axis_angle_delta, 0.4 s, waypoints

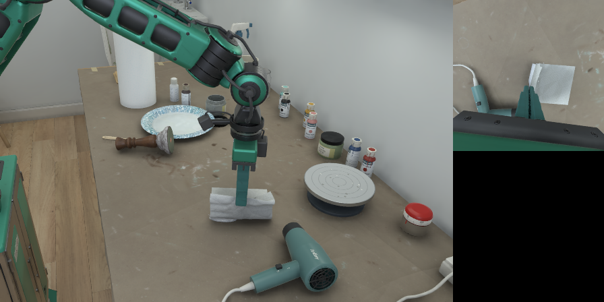R 862 -288 849, 0 0 -100, 42 91 0, 2. Camera 562 -934 1400, 32 80 -51, 94 -35 4

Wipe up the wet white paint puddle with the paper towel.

position: -0.5 -1.2 -1.8; rotation: -0.86 0.40 -0.32 0.1; gripper: 0.0
